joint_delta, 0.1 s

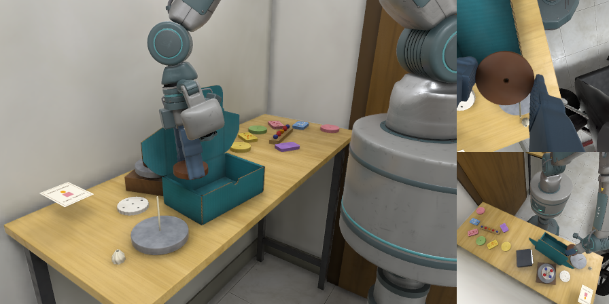R joints -57 39 106 8 44 -20, 284 432 138, -16 -7 -98, -93 35 13, 72. Torso joints 248. Camera -242 799 434, 70 -61 -37, -65 -76 1

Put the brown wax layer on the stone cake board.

R465544413502538529497
